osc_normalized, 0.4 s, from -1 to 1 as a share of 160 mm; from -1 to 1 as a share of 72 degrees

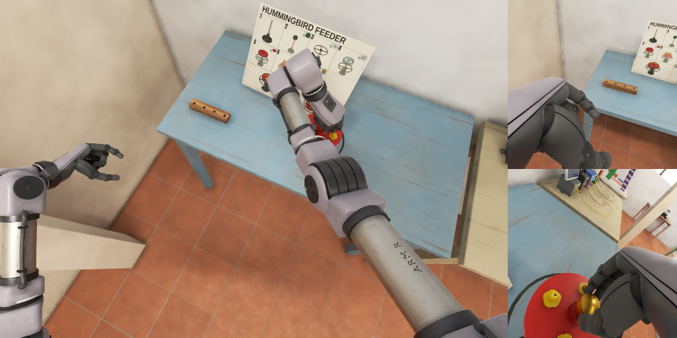R 593 -289 183, 0 -1 -100, -61 -79 0, 25, tips 14 25 124, 22 64 126, 5 65 125, -12 42 56, -28 39 51. L 520 330 226, -9 -62 -78, -99 0 11, 31, tips 15 -15 125, 23 -79 126, 5 -43 74, -11 -40 66, -27 -38 59. Base. Camera 215 -8 855, 36 -5 -93, -15 -99 0

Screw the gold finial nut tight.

[0.002, 0.005, -0.005, 0.004, -0.001, 0.152, 0.46, -0.016, -0.107, 0.025, 0.006, 0.072, 0.019, 0.000, 0.053, 0.019, -0.002, 0.000, -0.004, -0.002, -0.006, 0.000, 0.000, 0.000, 0.000, 0.000, 0.000, 0.000, 0.34, 0.000, 0.000, 0.000, 0.000, 0.000, 0.000, 0.000, 0.000, 0.000, 0.000, 0.000, 0.000, 0.000, 0.000, 0.000, 0.000, 0.000, 0.000]
